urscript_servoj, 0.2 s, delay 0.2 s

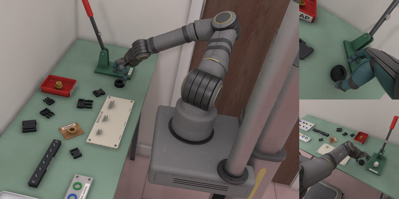R joints 113 65 69 122 -120 42 78, 347 -336 42, 1 0 -100, 65 -76 0, 57, tips 13 5 104, 18 74 105, 3 75 105. Torso joints 536. Base. Camera 198 792 827, 1 -79 -61, -99 -10 12
servoj([1.9788, 1.1315, 1.2072, 2.1317, -2.1017, 0.7406, 1.3642])
rq_move(75)
set_thumb([0.013, 0.005, 0.104])
set_index([0.018, 0.074, 0.105])
set_middle([0.003, 0.075, 0.105])
set_torso([0.536])
set_base([0.000, 0.000, 0.0000])

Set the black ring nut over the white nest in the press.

servoj([1.9673, 1.1481, 1.1871, 2.1262, -2.1297, 0.7349, 1.3667])
rq_move(93)
set_thumb([0.013, 0.009, 0.104])
set_index([0.018, 0.070, 0.105])
set_middle([0.003, 0.072, 0.105])
set_base([0.000, 0.000, 0.0003])
